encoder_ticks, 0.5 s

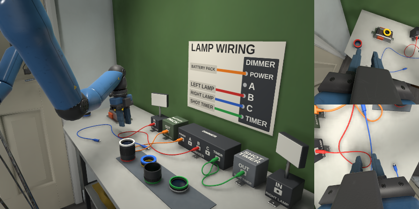R joints -20 19 86 -8 -108 111, 521 -94 82, -1 -15 -99, -100 7 0, 28. L joints 29 0 137 28 -98 -26, 482 314 277, 70 -14 -70, -20 -98 0, 30. Torso joints 721. Base. Camera -146 -768 448, 77 57 -29, 59 -81 -2
1826,2265,3030,1953,814,3311,28,2372,2050,3611,2365,929,1752,30,721,0,0,2048

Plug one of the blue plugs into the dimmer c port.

1820,2270,3022,1951,815,3316,28,2381,2053,3602,2371,931,1747,30,721,-20,-55,2047
